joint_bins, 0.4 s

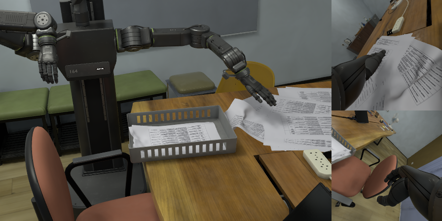R joints 136 41 -107 124 -90 77 -98, 440 -98 1021, 0 0 -100, 100 0 0, 39, tips 13 13 104, 18 65 105, 3 65 105, -10 66 102, -23 68 92. L joints 121 92 -124 84 62 -59 48, 451 649 831, 0 0 -100, -68 -73 0, 25, tips 46 -87 63, 22 -121 81, 4 -128 86, -15 -122 82, -33 -103 72. Torso joints 574. Camera 1834 106 1536, -89 12 -44, 16 99 -5

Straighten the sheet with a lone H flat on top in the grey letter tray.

131 128 129 125 132 130 124 126 128 128 128 128 128 128 128 128 128 128 128 128 128 128 128 113 128 144 129 128 127 128 80 128 128 128 128 128 128 128 128 128 128 128 128 128 128 128 121
